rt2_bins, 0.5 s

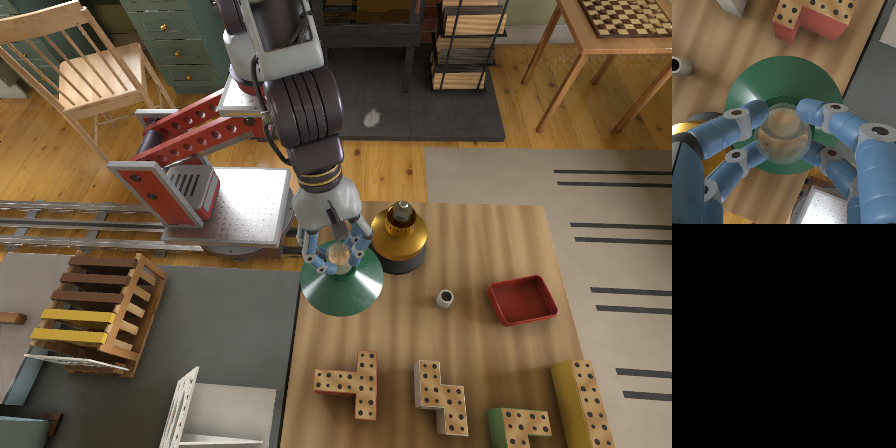R 521 -578 198, 12 -28 -95, -92 -40 0, 20, tips 19 -19 145, 18 17 145, -18 19 146, -18 -20 146. Base. Camera 567 -815 702, -9 51 -86, 100 7 -6

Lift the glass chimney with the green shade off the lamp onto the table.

0 127 126 116 131 128 128 245 128 128 128 128 128 128 128 128 128 128 128 128 128 128 128
